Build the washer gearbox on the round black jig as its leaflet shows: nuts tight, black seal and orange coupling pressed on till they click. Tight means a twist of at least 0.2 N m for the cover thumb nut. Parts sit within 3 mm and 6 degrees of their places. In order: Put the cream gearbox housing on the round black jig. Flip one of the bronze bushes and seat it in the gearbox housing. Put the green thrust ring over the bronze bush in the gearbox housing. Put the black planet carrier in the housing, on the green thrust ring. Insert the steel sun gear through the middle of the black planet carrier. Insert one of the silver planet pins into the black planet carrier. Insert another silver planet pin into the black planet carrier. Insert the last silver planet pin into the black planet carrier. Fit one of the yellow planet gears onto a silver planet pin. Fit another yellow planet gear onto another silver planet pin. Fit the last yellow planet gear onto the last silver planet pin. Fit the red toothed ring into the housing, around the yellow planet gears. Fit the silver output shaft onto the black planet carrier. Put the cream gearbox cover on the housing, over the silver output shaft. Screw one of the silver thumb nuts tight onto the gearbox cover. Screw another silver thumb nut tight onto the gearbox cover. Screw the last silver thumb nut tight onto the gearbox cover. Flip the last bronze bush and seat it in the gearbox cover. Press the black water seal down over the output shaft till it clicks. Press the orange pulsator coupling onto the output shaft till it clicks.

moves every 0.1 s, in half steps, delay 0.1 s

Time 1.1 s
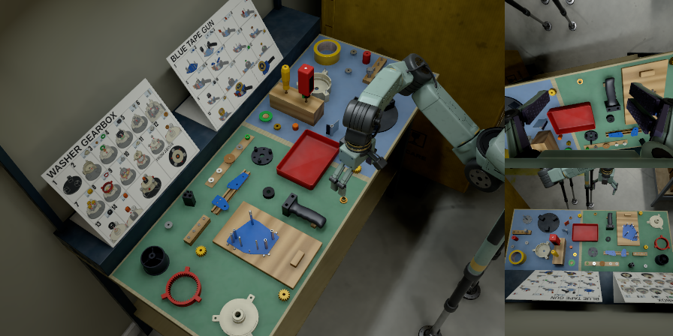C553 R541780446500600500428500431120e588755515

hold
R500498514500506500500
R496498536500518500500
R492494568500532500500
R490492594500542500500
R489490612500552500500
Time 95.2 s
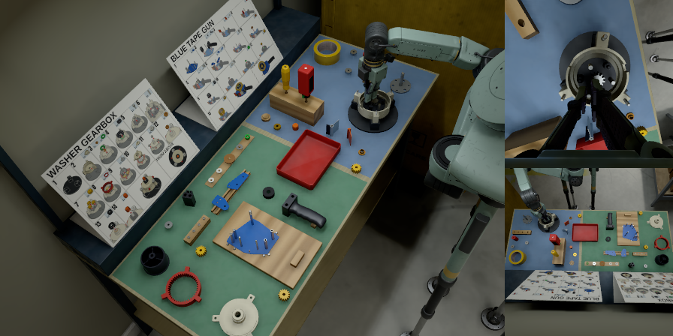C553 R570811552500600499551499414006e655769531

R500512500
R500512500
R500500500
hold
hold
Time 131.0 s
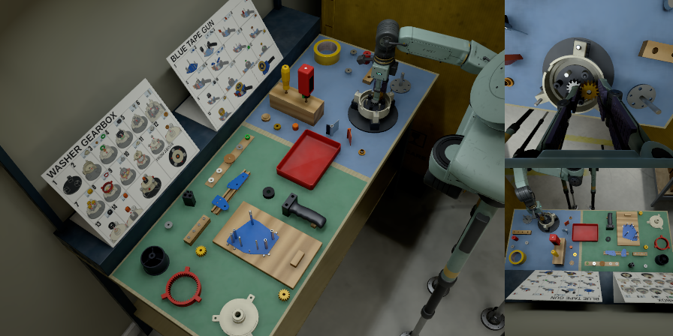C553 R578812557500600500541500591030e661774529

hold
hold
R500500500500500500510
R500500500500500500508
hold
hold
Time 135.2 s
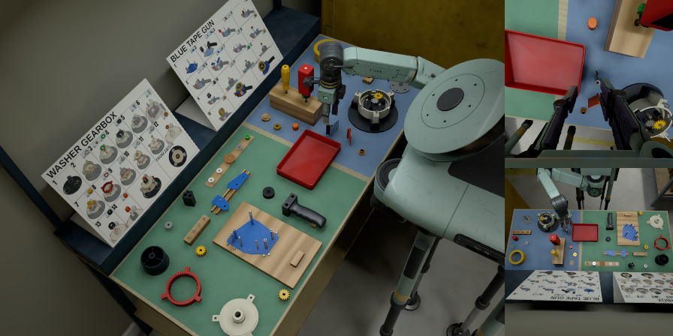C553 R530803524500600500542500591038e618767511

R413494416500504500500e419490537
R409494413498504500500e404496540
R411496414498506502500e402488530
R411496416500506502500e402472514
R411494414e390484515
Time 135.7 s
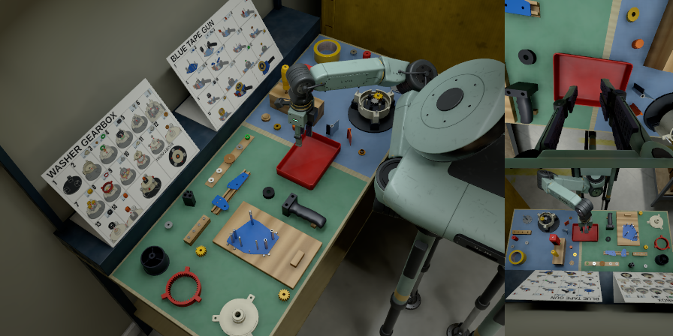C553 R507802501500600500546500589038e595764520

R411494416500504502500e385492511
R411496416498504502500e375504507
R411496414498504500500e375500495
R411496416500504502500e374508488
R409494413500506502500e377502475
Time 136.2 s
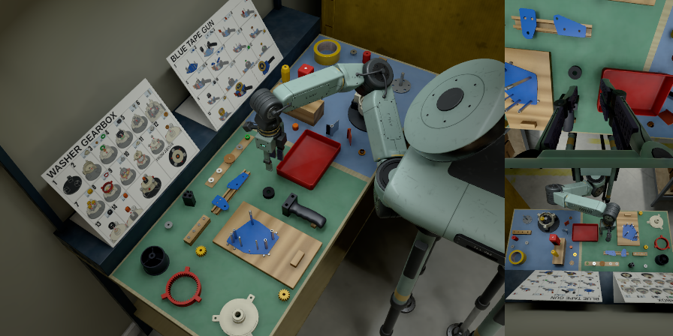C553 R483801478501600500549500587038e563761521

R409494413500506502500e383496462
R411496416500504502500e382508455
R411496416500504502500e389508448
R409496415500504502500e397498436
R411496418500504502500
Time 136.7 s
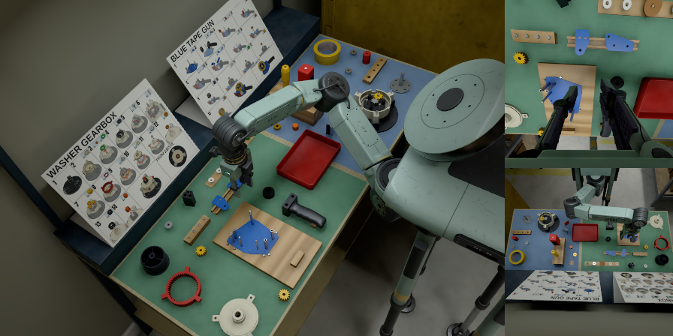C553 R459799454501600500553499585038e530762510

R413496416500504502500
R411496418500504502500
R409498415499506504500
R412506420
R430544435500504502500
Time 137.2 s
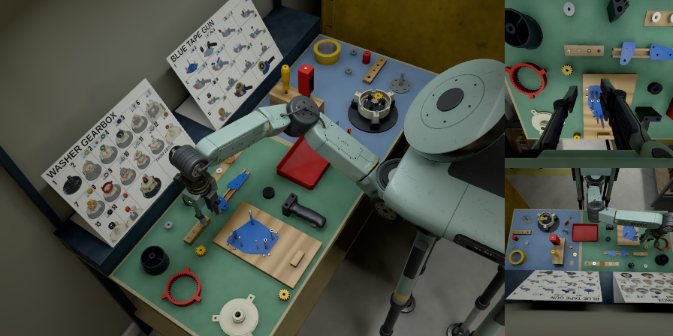C553 R435798431501600500557500582038e506761487

R452582459
R471598479
R485592491
R494568499
R498546502500500502500
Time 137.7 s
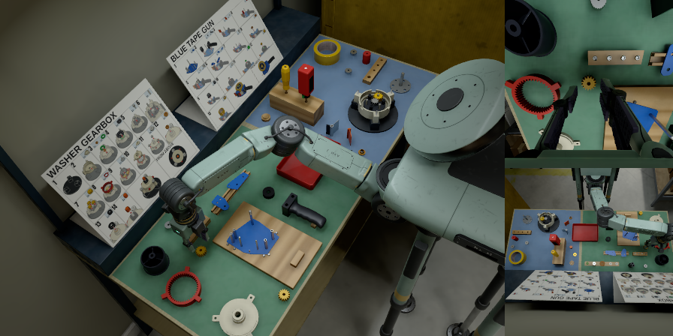C553 R426819422501600500558500582038e496770477

R500520502
hold
hold
hold
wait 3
R502506500
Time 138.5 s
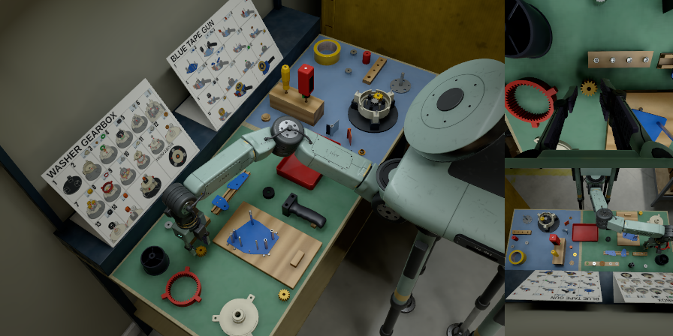C553 R426823422500600500558500582038e496772479

R502512498
R502518498
R502522498
R500520498
R500514500
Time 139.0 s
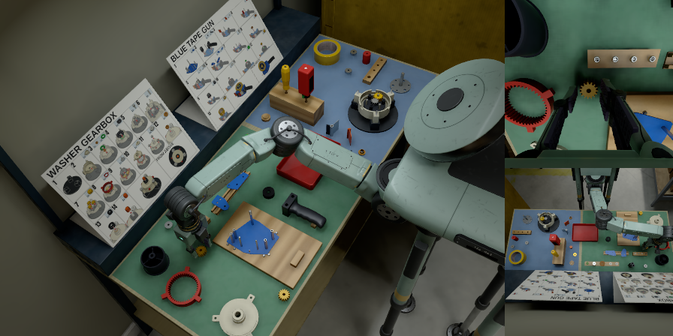C553 R427827422500600500558500582038e496773480

hold
hold
hold
R500500498500498500485
hold
R500500500500500500500
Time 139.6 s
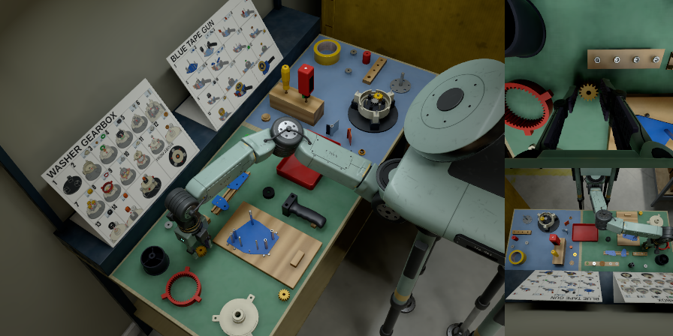C553 R427828422500600500557500582037e495774480

hold
hold
hold
R500500500500500500490
hold
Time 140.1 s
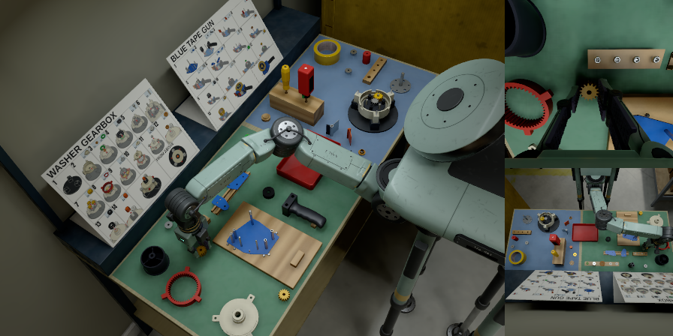C553 R427828422500600500557500582030e495774480

R500486500
R500464500
R504434503500502500500
R509408508500504500500
R518392515500506500500
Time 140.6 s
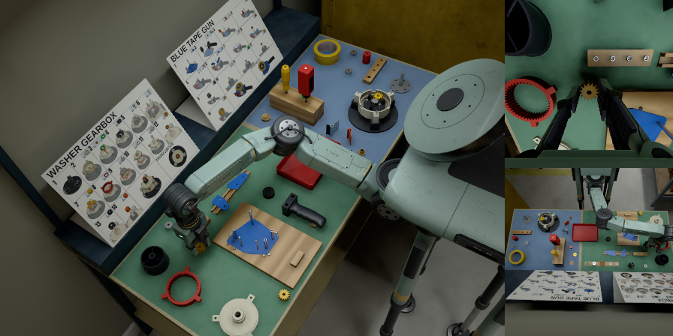C553 R427821422500600500558500582030e496771479

R528390523500510500500
R550410539500518500500
R575448562500526498500e553478568
R591480574500532498500e561504592
R596498581500536498500e575508596
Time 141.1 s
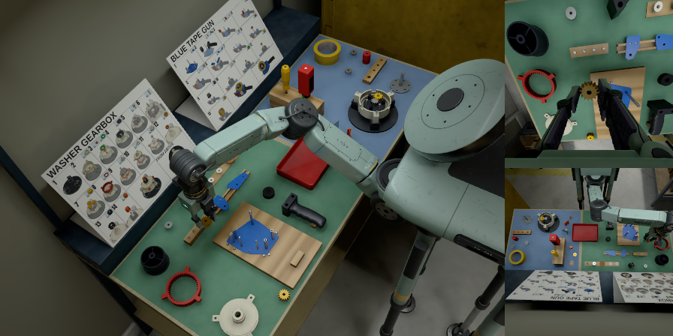C553 R438796431499600500568501573030e506759486

R599502582500536498500
R598504580499536496500
R598506580499536496500
R598508580501536496500
R602506580500536498500e614508558
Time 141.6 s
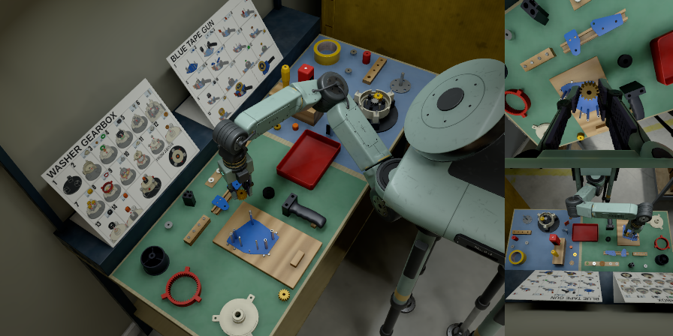C553 R464796453499600500588501547030e531759509

R602506580498536498500
R598508582498536498500
R598508582501536496500
R598506580500536498500
R598506578500536498500
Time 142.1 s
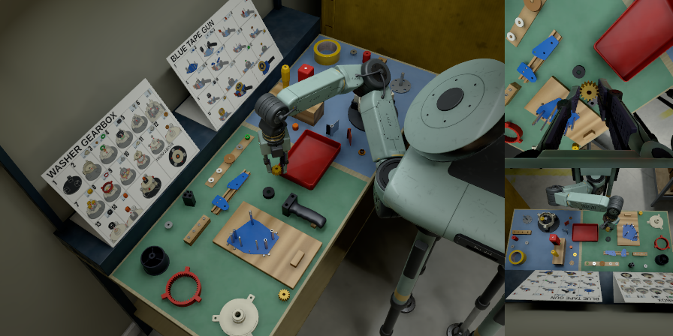C553 R490798475499600500599501515030e564762522

R598506580500536498500e631518496
R598506580498536498500
R600506580498536498500
R600506580500536498500e619526470
R601508582500536498500e622514452
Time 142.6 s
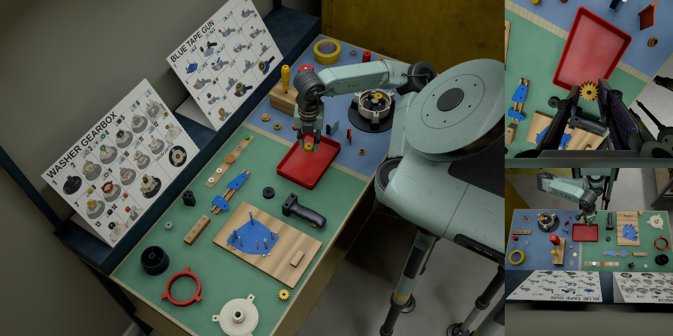C553 R516799496499600499598501482030e598768521

R601508582500536498500e617496433
R599506582500536498500e603502434
R596506579502536498500e588494428
R599506582502536498500e577494428
R599506582500536500500e560508443
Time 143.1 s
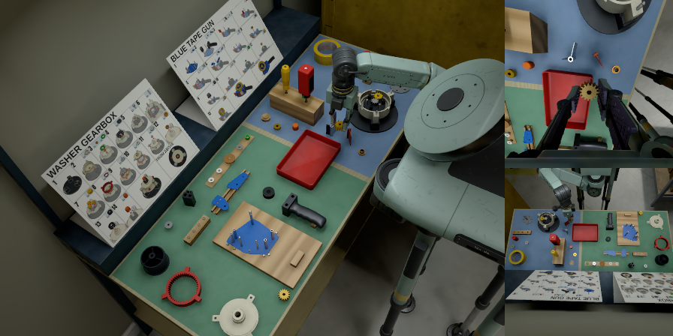C553 R543801517500600499587500451030e627769505

R598506582500536500500e549508450
R601508582500536498500e540488442
R593506575502532498500e528486454
R582506567502530498500
R559514549502522498500
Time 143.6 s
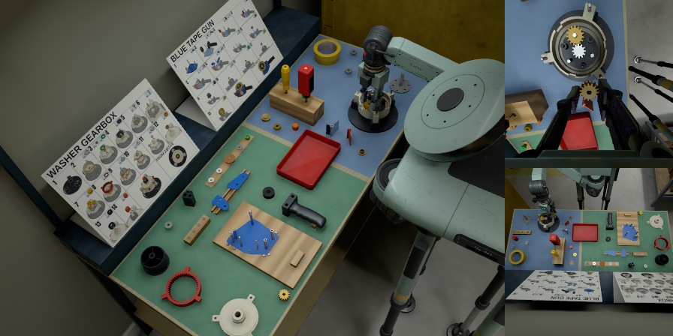C553 R569802539500600499567500426030e640769490

R532522528502512498500
R512520512
R503510505500502500500
hold
hold
